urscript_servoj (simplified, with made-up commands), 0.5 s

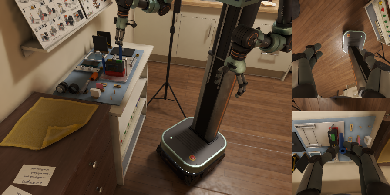R joints -1 30 115 26 -104 -31, 424 -365 276, 11 -8 -99, 74 67 3, 7, tips 0 -12 145, 12 13 147, -12 11 146. L joints -28 8 139 8 -110 96, 252 252 254, 0 0 -100, 0 -100 0, 100, tips 0 60 146, 12 -58 147, -12 -58 147. Torso joints 932. Base. Camera 997 613 789, -48 -61 -63, -80 61 2
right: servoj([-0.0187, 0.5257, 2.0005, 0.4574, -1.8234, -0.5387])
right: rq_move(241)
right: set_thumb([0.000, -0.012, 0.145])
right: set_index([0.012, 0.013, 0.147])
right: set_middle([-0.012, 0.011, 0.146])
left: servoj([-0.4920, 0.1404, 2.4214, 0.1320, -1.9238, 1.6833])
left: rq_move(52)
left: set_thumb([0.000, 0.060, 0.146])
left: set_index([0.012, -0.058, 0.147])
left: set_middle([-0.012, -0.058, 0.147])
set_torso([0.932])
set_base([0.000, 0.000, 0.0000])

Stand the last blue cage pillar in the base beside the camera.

right: servoj([-0.1998, 0.7563, 2.1086, 0.6470, -1.6896, -0.3779])
right: rq_move(255)
right: set_thumb([0.000, -0.001, 0.140])
right: set_index([0.012, 0.001, 0.142])
right: set_middle([-0.012, 0.003, 0.143])
left: servoj([-0.4904, 0.1393, 2.4202, 0.1302, -1.9244, 1.6820])
left: set_thumb([0.000, 0.059, 0.145])
set_base([0.000, 0.000, 0.0001])
